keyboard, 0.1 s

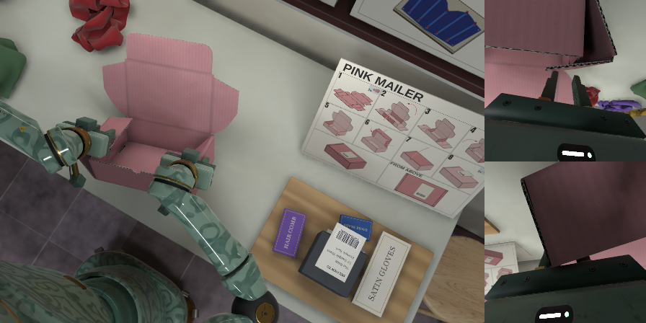R -119 1005 257, 13 87 47, -96 -1 29, 29. L -343 997 325, 14 88 46, -96 0 29, 28. Base. Camera 1135, -1 97 24, 100 1 0

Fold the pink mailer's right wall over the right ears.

R> d1 x2
